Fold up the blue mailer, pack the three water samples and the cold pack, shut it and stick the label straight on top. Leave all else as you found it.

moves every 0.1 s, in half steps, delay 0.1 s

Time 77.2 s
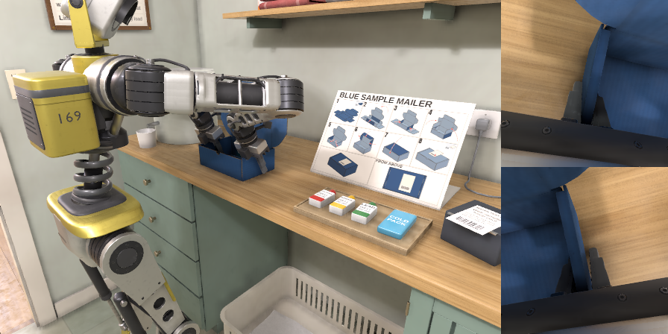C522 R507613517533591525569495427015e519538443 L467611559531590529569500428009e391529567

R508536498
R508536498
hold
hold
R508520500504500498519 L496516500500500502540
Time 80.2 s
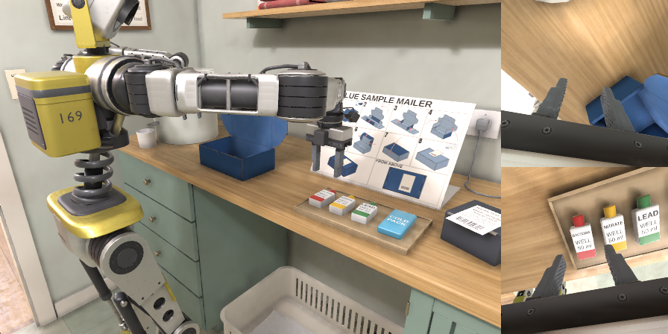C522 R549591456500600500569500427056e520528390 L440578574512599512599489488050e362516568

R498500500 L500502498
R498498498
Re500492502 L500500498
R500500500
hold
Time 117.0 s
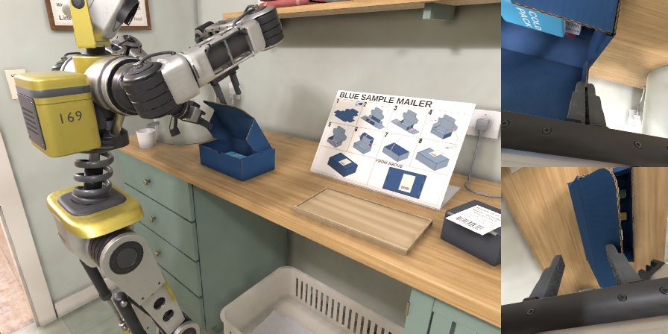C522 R482553530528592526433538436061e506500456 L461581549559558557430502571002e389512566

R487546487
R493546490
R496538494
R498522496
hold
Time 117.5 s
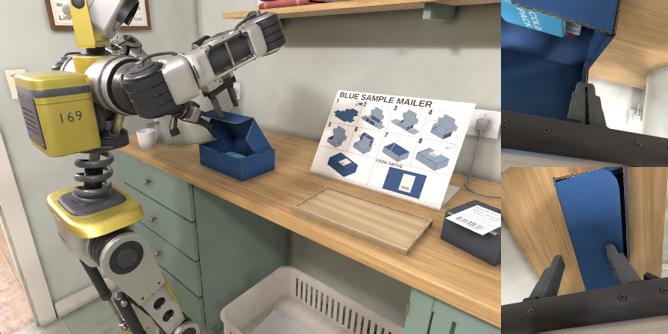C522 R480563528527592526433538436061e507503456 L460581549559558556430502571002e389512566

hold
L500500502498500502514
hold
hold
hold
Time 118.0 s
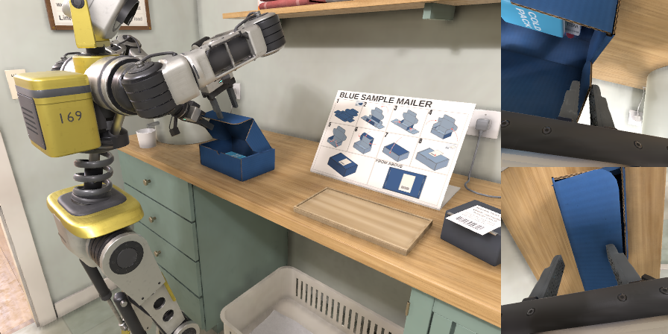C522 R479563528527593526433537436061e507503457 L460581549558559556430502571016e388512566

L500498500
L492490492496500502500
R502504500 L483480483494502504500
L481474479492502508500e484470495
L481476489491500511500e474466497
L476482533485502517500e420480505
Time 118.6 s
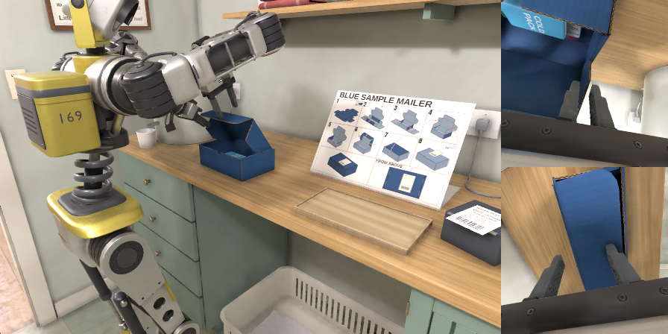C522 R479562528527593526433537436061e507503456 L457578546557563554430502572016e386508565

L468488580479504525500e376502509
L472492606474504530500e380516505
L486496605468504532500e434512498
L517502595466502530500e502496498
L549510583465502526500
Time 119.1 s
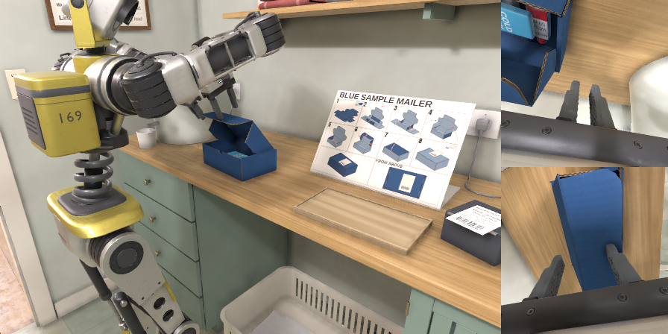C522 R479563528527593526433537436062e508503456 L451575565541583538432500573016e364508566

L574520568469502520500
L587524551473502514540
L597524521475502511540
L602522490476502509540
L598520454482502505540
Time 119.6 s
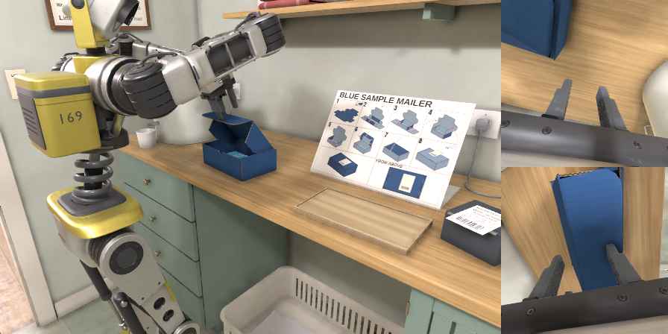C522 R479563528527593525433537436062e507503457 L471579581526596512432509573052e386511566

L588516431488502503535
L584518421488502503500
L578526423486502505500
L555558439481504511500
L528586456477504515500
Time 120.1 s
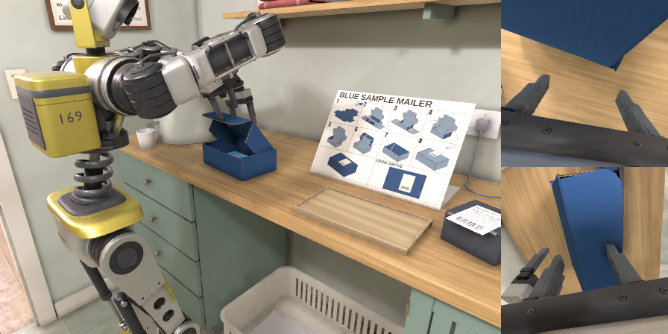C522 R479563528527593526433537436062e507503457 L494584564522598497433517572096e412518557

L500592466477504515500
L482576471483504513500
L483544483490504509500
hold
L498504498
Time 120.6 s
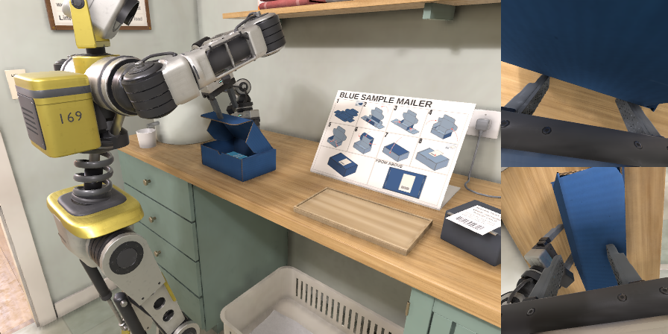C522 R479563528527593526433537436062e507503457 L495602556509598480434521572096e422533550

hold
hold
R502532496
R504562492500502500500
R508572494
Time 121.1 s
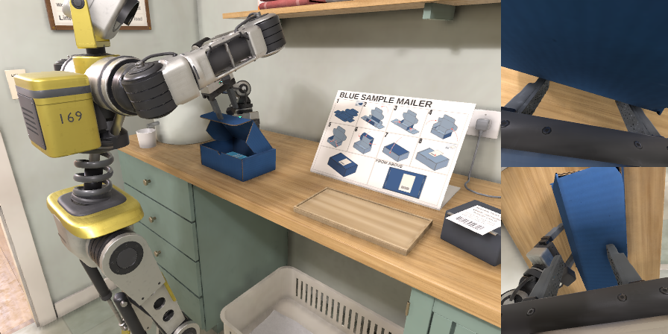C522 R479565528527593526433537436062e508504457 L495603555509598480434521572096e422533550

R510564499
R510556505
R512548507
R510530505
hold
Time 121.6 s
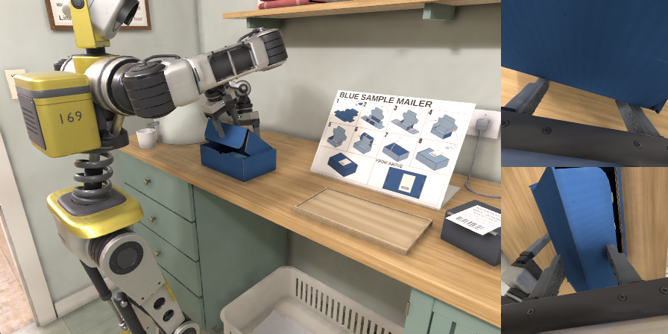C522 R481580528526593525432536436062e509512458 L495603555509598480434521572096e422533550

hold
hold
R502516498
R502530496502498498500
R500538494
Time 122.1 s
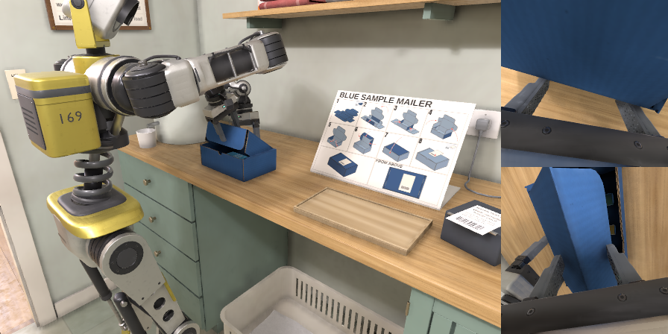C522 R481584527526593525432537436062e509513459 L495603555509598480434521572096e422533550

R498540494498500502504
R495538490487500513500
R491528488475500523504
R491520488470500532500
R489518491468500534500
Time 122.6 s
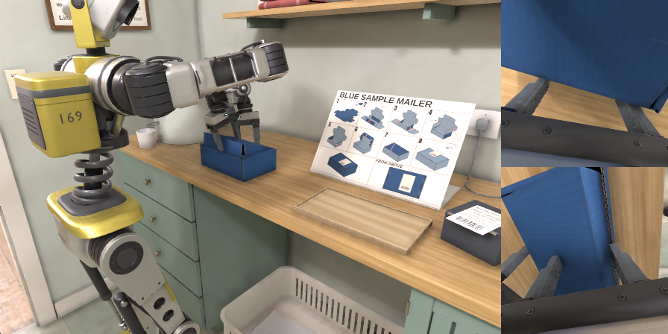C522 R479591525516597515430523433070e510519459 L495603555509598480434521572096e422533550

R494516492468500532500
R496514494472500530500
R498514496481500521500
R498516498489500513500
R498512498
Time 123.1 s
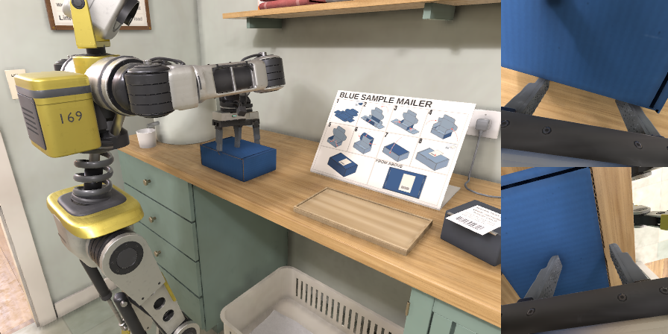C522 R478594524492600494428490431070e509526462 L495603555509598480434521572096e422533550

hold
hold
R507460480500500498500 L506482506
R520420457506502492500e529442454 L511460511
R552420433513504481500e546434419 L505442512
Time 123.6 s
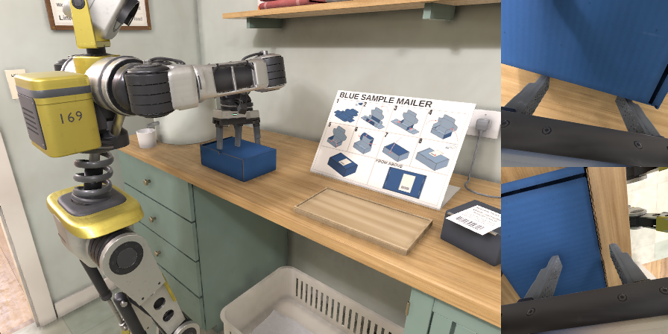C522 R479590522493600493428490431070e509525461 L496601556509598480434521572096e422532550

R581452415519506475500e552448391 L498436508500500500460
R599472408520508473500 L500436502504498502460
R601478406522506471500 L507440490510498501460
R601480406522506471500 L518454473516498503460
R601480406522506471500 L526468464518498503460
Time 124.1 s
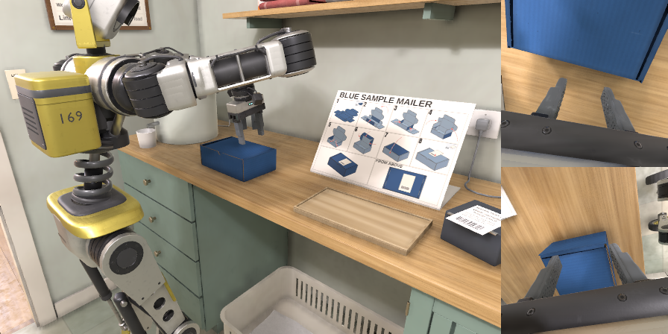C522 R501579499517598512426521436070e521513432 L497584556509598485433517572036e422523550

R603480406520508471500 L520484473512498503479
R601486404516508473500e488522352
R599492404513508477500e472526359 L500500502500500500500
R599498402511508479500 Le498496500
R597504400509508483500
